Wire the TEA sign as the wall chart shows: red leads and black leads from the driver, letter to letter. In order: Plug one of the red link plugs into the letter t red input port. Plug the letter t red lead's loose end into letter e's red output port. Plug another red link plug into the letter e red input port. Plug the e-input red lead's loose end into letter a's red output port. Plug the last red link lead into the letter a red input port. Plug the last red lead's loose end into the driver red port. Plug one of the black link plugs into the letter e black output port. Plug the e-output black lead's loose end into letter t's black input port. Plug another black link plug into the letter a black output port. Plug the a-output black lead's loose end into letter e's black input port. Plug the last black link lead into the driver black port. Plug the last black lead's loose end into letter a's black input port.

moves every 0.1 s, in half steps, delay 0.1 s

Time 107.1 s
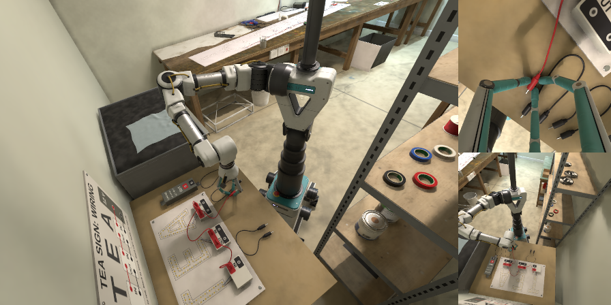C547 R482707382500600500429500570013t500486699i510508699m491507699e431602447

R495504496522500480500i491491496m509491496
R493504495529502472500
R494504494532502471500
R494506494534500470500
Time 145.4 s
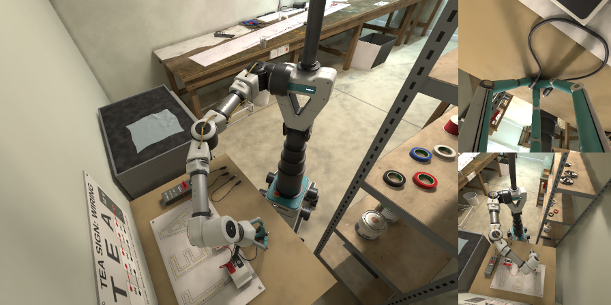C547 R511707331548583529448500585007t500487699i504507696m495507697e465630397

hold
hold
hold
R503500503t500515495i491490496m510491495
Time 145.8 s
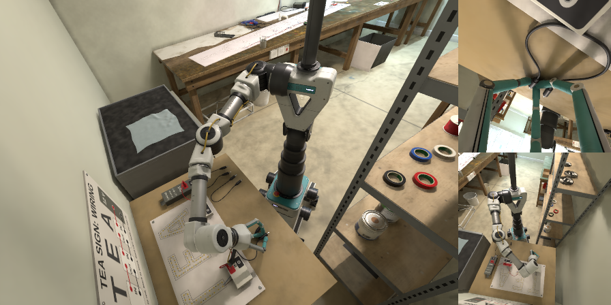C547 R511707331554578532448500586007t500487699i503507696m494507697e468633396

R503496503t500516495i489489495m512489495
R503492503498500506500t500516494m512489494
R503488503493502513500t500517494
R504482506485502524500t500514496i491490496m509491496
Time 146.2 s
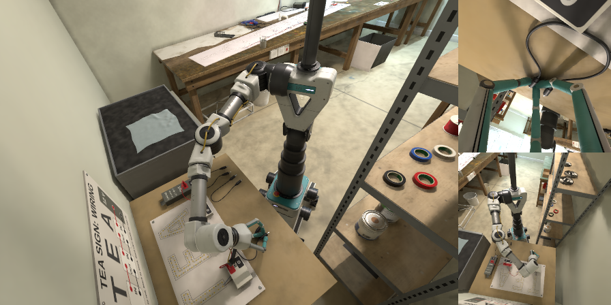C547 R511707331552579532448500586006t500487699i504507697m495507697e468633396

R506474506476502536500t500512497i494492497m506493497
R507466509468502548500e450406527
R506462508462502559500t500512496i493491496m507492497e462390523
R498462512460502564500
